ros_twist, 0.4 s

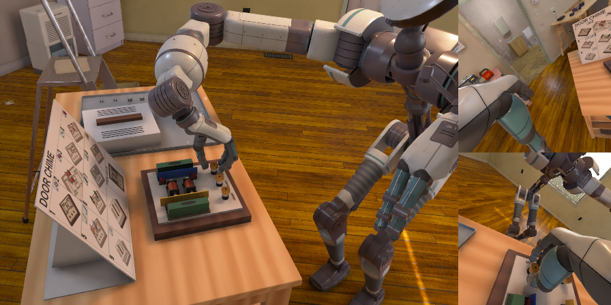R 626 -236 67, 1 0 -100, -82 57 0, 26, tips 21 34 153, 34 81 154, 9 81 154. L 618 292 293, 0 0 -100, -100 -9 0, 119, tips 22 14 152, 30 -130 154, 6 -130 154. Base. Camera 1180 470 732, -54 -62 -57, -78 63 5

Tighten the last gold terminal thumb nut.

right_twist: {linear: {x: 0.000, y: 0.000, z: -0.001}, angular: {x: 0.00, y: 0.00, z: 0.02}}
right_gripper: {position: 0.024}
right_thumb: {thumb_x: 0.000, thumb_y: 0.007, thumb_z: 0.000}
right_index: {index_x: 0.000, index_y: 0.000, index_z: 0.000}
right_middle: {middle_x: 0.001, middle_y: -0.004, middle_z: 0.000}
left_twist: {linear: {x: 0.000, y: 0.000, z: 0.000}, angular: {x: 0.00, y: 0.00, z: 0.00}}
left_gripper: {position: 0.119}
left_thumb: {thumb_x: 0.000, thumb_y: 0.000, thumb_z: 0.000}
left_index: {index_x: 0.000, index_y: 0.000, index_z: 0.000}
left_middle: {middle_x: 0.000, middle_y: 0.000, middle_z: 0.000}
cmd_vel: {linear: {x: 0.000, y: 0.000}, angular: {z: 0.000}}
